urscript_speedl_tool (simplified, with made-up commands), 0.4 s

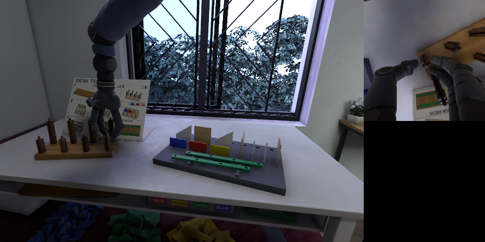R -281 282 679, -7 100 -1, -91 -7 41, 26, tips 0 -25 176, 15 24 178, -15 23 178. Base. Camera 367, 0 31 95, 100 -1 0

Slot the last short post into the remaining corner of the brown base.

speedl(in_tool([0.001, 0.004, -0.042, 0.00, 0.00, 0.00]), a=5)
rq_move(211)
set_thumb([0.000, 0.000, 0.000])
set_index([0.000, 0.000, 0.000])
set_middle([0.000, 0.000, 0.000])
set_base([0.000, 0.000, 0.000])
